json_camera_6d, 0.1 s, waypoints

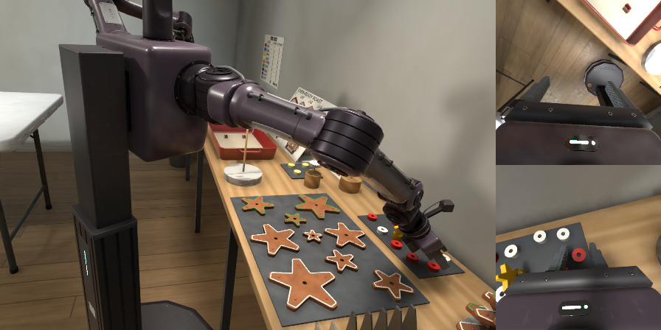R 499 244 843, 63 69 36, 8 41 -91, 42. L -280 -300 1354, -10 91 40, 72 35 -60, 110. Base. Camera 555, 10 -91 -40
{"right": {"position": [0.499, 0.244, 0.843], "rotation": [0.772, -0.601, -0.207, 0.076, 0.410, -0.909], "gripper": 0.042}, "left": {"position": [-0.280, -0.300, 1.354], "rotation": [0.690, -0.228, 0.687, 0.717, 0.348, -0.605], "gripper": 0.110}, "base": [0.000, 0.000, 0.000]}

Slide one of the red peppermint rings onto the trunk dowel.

{"right": {"position": [0.494, 0.251, 0.846], "rotation": [0.772, -0.601, -0.207, 0.076, 0.411, -0.908], "gripper": 0.042}, "left": {"position": [-0.280, -0.300, 1.354], "rotation": [0.690, -0.228, 0.687, 0.717, 0.347, -0.605], "gripper": 0.110}, "base": [0.000, 0.000, 0.000]}
